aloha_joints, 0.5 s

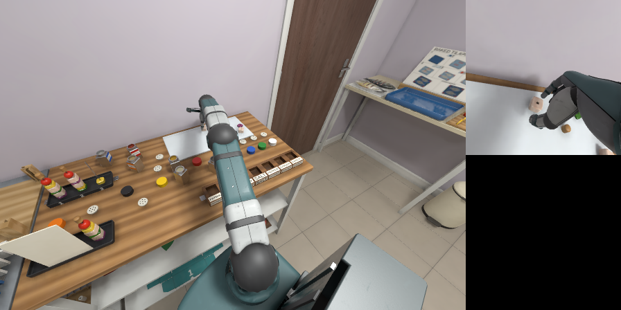R joints 27 62 43 37 19, 779 -337 924, 14 15 -98, 74 -67 0, 28, tips 15 17 124, 16 77 125, 6 44 74. Torso joints 565. Base. Head -42 44. Camera 1 118 1521, 54 -48 -69, -67 -74 0
[0.471, 1.076, 0.743, 0.651, 0.339, 0.29, 0.015, 0.017, 0.124, 0.016, 0.077, 0.125, 0.006, 0.044, 0.074, 0.565, 0.000, 0.000, 0.000, -0.731, 0.767]

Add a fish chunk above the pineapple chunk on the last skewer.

[0.476, 1.213, 0.513, 0.743, 0.341, 0.28, 0.015, 0.019, 0.124, 0.015, 0.074, 0.125, 0.006, 0.044, 0.074, 0.565, 0.000, 0.000, 0.000, -0.731, 0.767]
